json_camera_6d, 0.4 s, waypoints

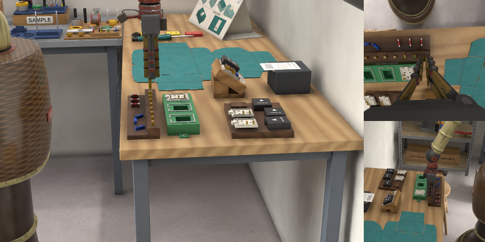R -89 -145 1798, 1 93 36, -8 -36 93, 6. Base. Camera 603, -1 -93 -36
{"arm": {"position": [-0.089, -0.145, 1.798], "rotation": [-0.996, 0.042, -0.074, -0.085, -0.356, 0.931], "gripper": 0.006}, "base": [0.000, 0.000, 0.000]}

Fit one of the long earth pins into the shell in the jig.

{"arm": {"position": [-0.039, -0.147, 1.762], "rotation": [-0.996, 0.044, -0.082, -0.092, -0.355, 0.930], "gripper": 0.000}, "base": [0.000, 0.000, 0.000]}
